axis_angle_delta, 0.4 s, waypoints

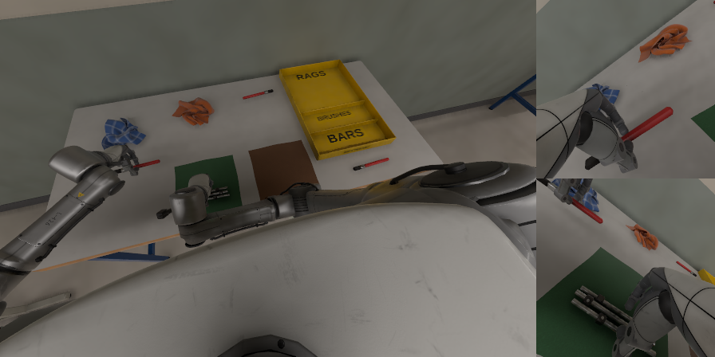R 412 132 833, 0 0 -100, 99 -10 0, 16, tips 16 28 122, 17 73 124, 7 47 80, -11 44 71. L 589 353 866, 0 0 -100, -100 -1 0, 2, tips 18 -38 122, 19 -64 123, 7 -48 68, -11 -46 61. Base. Camera 113 -16 1463, 41 -14 -90, -31 -95 0

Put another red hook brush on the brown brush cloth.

right position: 0.2 -2.4 2.6; rotation: -0.18 -0.03 0.98 0.2; gripper: 1.6; thumb: 0.0 0.0 0.0; index: 0.0 0.0 0.0; middle: 0.0 0.0 0.0; ring: 0.0 0.0 0.0
left position: -0.9 -1.6 0.7; rotation: -0.18 0.00 -0.98 0.5; gripper: 0.0; thumb: -0.1 -0.5 -0.2; index: 0.1 0.4 -0.2; middle: 0.0 0.0 0.1; ring: 0.0 0.0 0.0
base: 0.0 0.0 0.0
